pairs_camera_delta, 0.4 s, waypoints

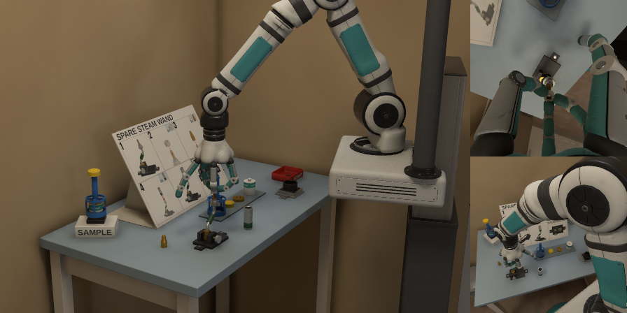R -57 94 1895, -1 95 31, 58 25 -77, 13, tips 0 -14 132, 94 -30 143, 10 12 132, -8 12 132, -94 -30 142. Base. Camera 814, 1 -95 -31

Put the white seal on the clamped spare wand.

position x=+0 y=+9 z=+3 grip=-13 thumb thumb_x=+0 thumb_y=+3 thumb_z=-2 index index_x=+0 index_y=+0 index_z=+0 middle middle_x=-2 middle_y=-2 middle_z=-2 ring ring_x=+1 ring_y=-2 ring_z=-2 little little_x=+0 little_y=+0 little_z=+0
